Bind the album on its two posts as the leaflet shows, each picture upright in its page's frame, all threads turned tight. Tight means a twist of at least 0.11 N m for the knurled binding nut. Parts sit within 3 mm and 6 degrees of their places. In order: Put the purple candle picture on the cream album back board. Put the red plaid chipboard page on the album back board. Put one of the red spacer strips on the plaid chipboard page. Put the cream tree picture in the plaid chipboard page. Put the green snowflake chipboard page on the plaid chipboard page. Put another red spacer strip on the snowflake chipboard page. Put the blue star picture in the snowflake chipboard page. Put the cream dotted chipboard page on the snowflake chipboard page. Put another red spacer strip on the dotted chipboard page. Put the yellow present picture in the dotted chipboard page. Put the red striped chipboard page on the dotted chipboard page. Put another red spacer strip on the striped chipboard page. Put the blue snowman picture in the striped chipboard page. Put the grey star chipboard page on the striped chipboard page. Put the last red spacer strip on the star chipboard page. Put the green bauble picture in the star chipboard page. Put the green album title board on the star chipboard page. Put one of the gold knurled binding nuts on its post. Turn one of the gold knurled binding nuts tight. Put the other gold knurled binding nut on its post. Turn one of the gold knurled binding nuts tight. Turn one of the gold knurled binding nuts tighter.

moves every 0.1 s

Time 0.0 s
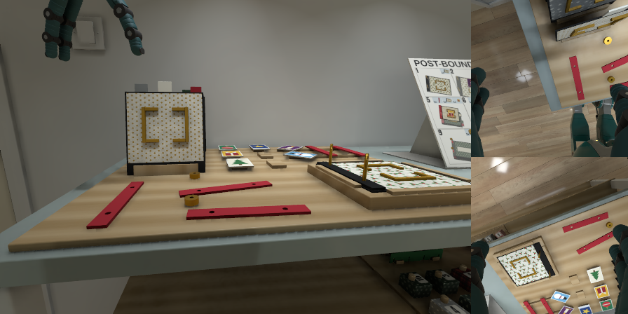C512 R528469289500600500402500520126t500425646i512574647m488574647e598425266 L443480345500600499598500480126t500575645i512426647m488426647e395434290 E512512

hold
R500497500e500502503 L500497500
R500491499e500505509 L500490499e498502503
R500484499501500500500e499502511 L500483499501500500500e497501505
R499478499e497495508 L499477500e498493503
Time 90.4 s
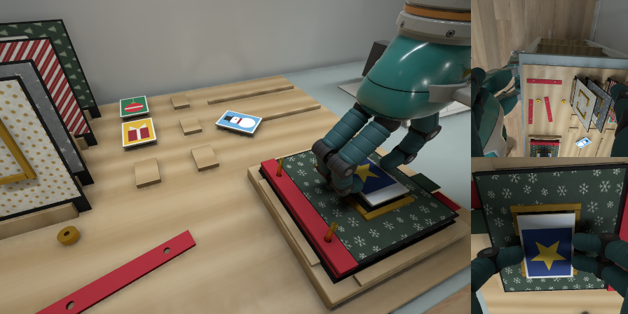C543 R536547293501600498408500462045t500467630i512529631m488529630e610487294 L403473238500600500462500592126t500575645i512426647m488426647e378434170 E478542

R500508500
R500507500
hold
hold
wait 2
Rt500502499i500499500m500498500
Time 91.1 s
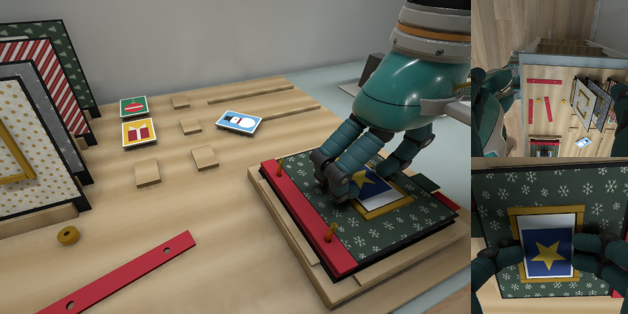C542 R536549294501600499408500462045t500467630i512529631m488529630e610488293 L403473238500600500462500592126t500575645i512426647m488426647e378434170 E478542

R500498500t500499500i500499500m500499500
R500491500t500498502i500502500m500502500
R500484500t500498504i500503500m500503500
R500482499t500497505i500507505m500507505
R500484500t500498502i500506505
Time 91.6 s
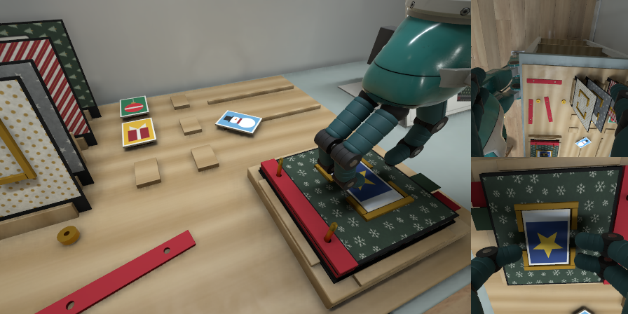C542 R536543293501600499408500462053t500464635i512533634m488533633e610485294 L403473238500600500462500592126t500575645i512426647m488426647e378434170 E478542

R500491500m500504504
R500497500
hold
hold
Rt500499500
Rt500494505i500505504m500505504
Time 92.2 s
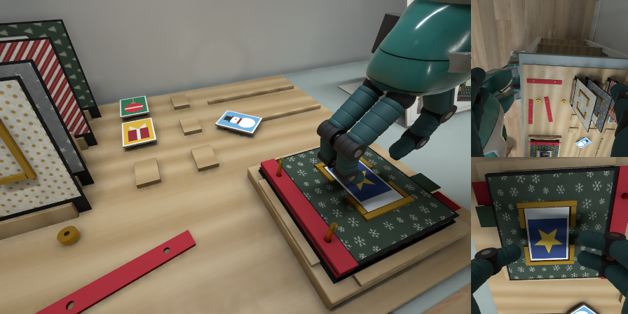C542 R536541293501600499408500462057t500463635i512536636m488536636e610484295 L403473238500600500462500592126t500575645i512426647m488426647e378434170 E478542

Rt500483510i500517510m500517510
Rt500472511i500528511m500528511
Rt500471506i500526507m500526507
Ri500520501m500520501
Rt500490499
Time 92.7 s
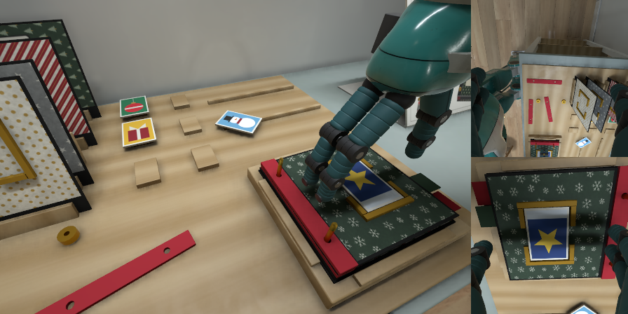C542 R536541293501600499408500462126t500428646i512571647m488571647e610484295 L403473238500600500462500592126t500575645i512426647m488426647e378434170 E478542

Rm500505499
hold
R499499500t500505500i500496500m500496500
R499491500500499501500t500512500i500488500m500488500
R498480500500496502500t500511500i500488500m500488500
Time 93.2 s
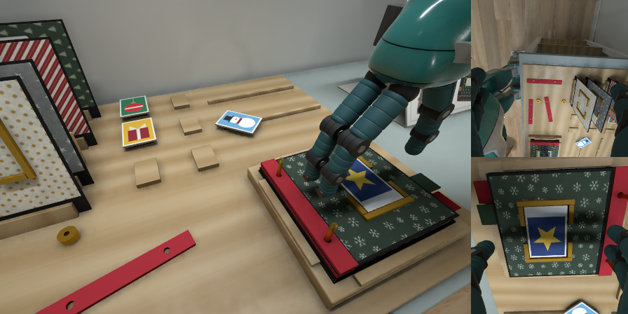C542 R536539293500600499408499460114t500434646i512565647m488565647e610483295 L403473238500600500462500592126t500575645i512426647m488426647e378434170 E478542

R492469501501491505500t500509500i500489500m500489500
R483464503502486509500t500507500i500489500m500489500
R471469504502481512500t500506500i500489500m500489500
R461477506502478514500t500505500i500489500m500489500
R456483507503477515500t500506500i500489500m500489500
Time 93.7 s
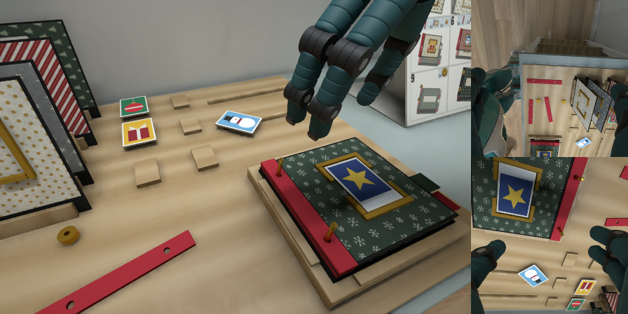C542 R521523296480598499427485433087t500444646i512548647m488549647e607478298 L403473238500600500462500592126t500575645i512426647m488426647e378434170 E478542

R454487507503477515500t500507500i500489500m500489500
R453489507503476515500t500508500i500488500m500489500
R453489507503476515500t500509500i500488500m500488500
R454489508503477516500t500509500i500488500m500488500
R454489508503477516500t500509500i500488500m500488500
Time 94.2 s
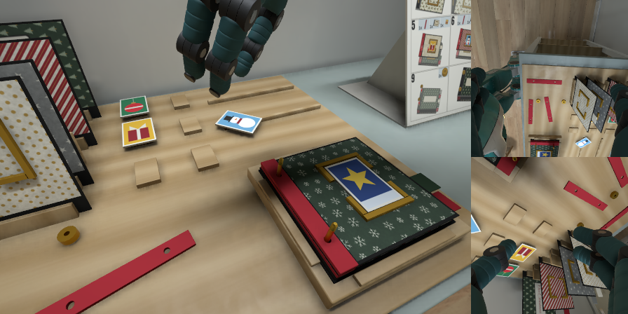C542 R495516299455589489470473408058t500457646i512531647m488531647e594485304 L403473238500600500462500592126t500575645i512426647m488426647e378434170 E478542

R453490507503476515500t500509500i500488500m500487500
R452491507504476515500t500511499i500487499m500487499
R451492506503477516500t500512500i500493500m500492500
R452493504503478515500t500513500i500495500m500494500
R455497502503480513500t500513500i500496500m500496500
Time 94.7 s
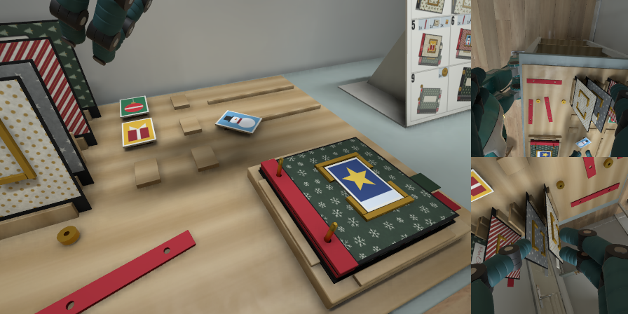C542 R468511301441575470519476405027t500474646i512518647m488517647e575492307 L403473238500600500462500592126t500575645i512426647m488426647e378434170 E478542

R461501500503484511500t500507500i500499500m500499500
R471504497502489508500t500504498i500495499m500495499
R482504496501494504500t500504500i500499500m500499500
R491503498501497502500t500503499i500498499m500498499
Rt500506499i500497499m500497499
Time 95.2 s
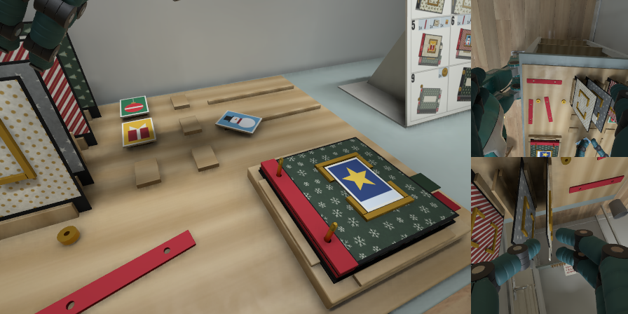C542 R456513300439570462536481409015t500482645i512514646m488514646e562495307 L403473238500600500462500592126t500575645i512426647m488426647e378434170 E478542

Rt500501500i500500501m500501500
Rt500503500i500498500m500498500
R500501499t500500501i500502501m500502501
R495507497499500500500
R490513494499500499500
R488515493499500499500
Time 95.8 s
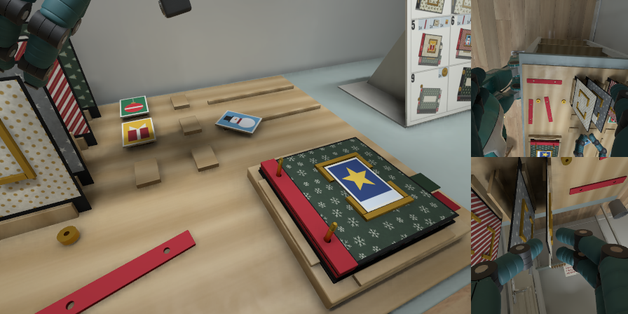C542 R454517298440570461536480409014t500484646i512515647m488515647e560497306 L403473238500600500462500592126t500575645i512426647m488426647e378434170 E478542

R488514493
R490513494
R491510494
R495505497
R498502499
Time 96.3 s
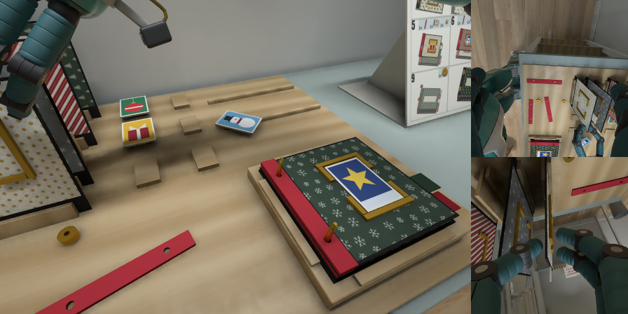C542 R449522296440570461536480409014t500484646i512515647m488515647e556500305 L403473238500600500462500592126t500575645i512426647m488426647e378434170 E478542

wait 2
Rt500504500i500495500m500496500
Rt500505500i500494500m500495500
Rt500505500i500494500m500495500
Rt500505500i500494500m500494500
Rt500505500i500494500m500494500
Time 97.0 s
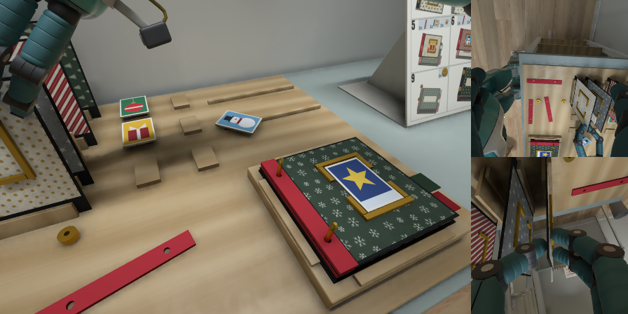C542 R449522296440570461535480409002t500490646i512509647m488509647e556500305 L403473238500600500462500592126t500575645i512426647m488426647e378434170 E478542

Rt500503500i500498500m500497500
Rt500508496i500494497m500494497
Rt500515492i500488494m500489494
R500499500t500521488i500484491m500485492
R502491503t500519489
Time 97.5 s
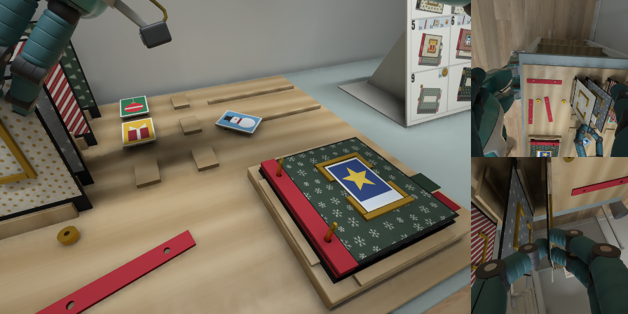C542 R449521296440570461536480409000t500493645i512506646m488506646e556500305 L403473238500600500462500592126t500575645i512426647m488426647e378434170 E478542

R507484506t500520489i500484492m500485492
R520484510
R533488513
R544493515
R549496515
